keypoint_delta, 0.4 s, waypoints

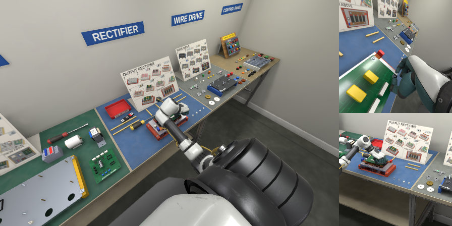R 68 618 532, 6 100 6, 65 -9 76, 7, tips 17 32 106, 18 63 108, 7 43 74, -10 40 66, -21 39 59. Base. Head -39 48. Camera 698, 0 75 67, 100 0 0

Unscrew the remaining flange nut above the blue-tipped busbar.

R499500500505500504496501494t500505500i501494500m500500500r500500500l501500499 B500500500
